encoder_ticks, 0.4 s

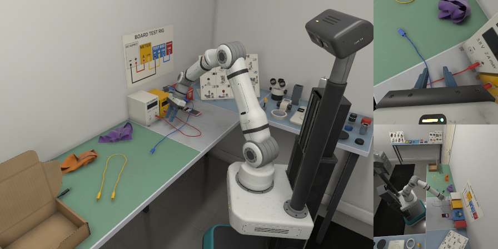R joints 50 28 101 33 54 -108, 482 -349 83, 36 26 -90, 60 -80 0, 37. Torso joints 385. Base. Camera 299 905 800, 6 -86 -51, -100 -8 2
2617,2369,3201,2427,2658,824,37,385,0,0,2048

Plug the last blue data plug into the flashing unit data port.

2480,2360,3231,2400,2709,685,37,385,0,0,2048
